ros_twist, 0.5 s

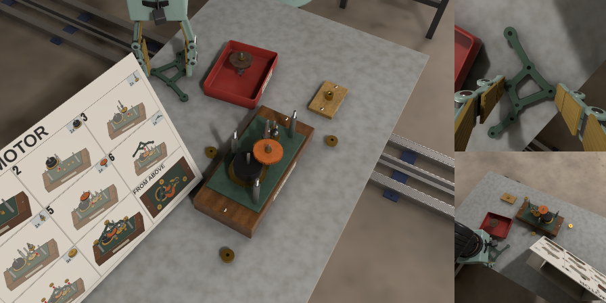R 670 30 30, 0 0 -100, 51 -86 0, 88. Camera 1309 573 834, -50 -30 -81, -51 86 0

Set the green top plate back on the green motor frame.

twist: {linear: {x: 0.048, y: 0.100, z: 0.151}, angular: {x: 0.00, y: 0.01, z: -0.18}}
gripper: {position: 0.080}
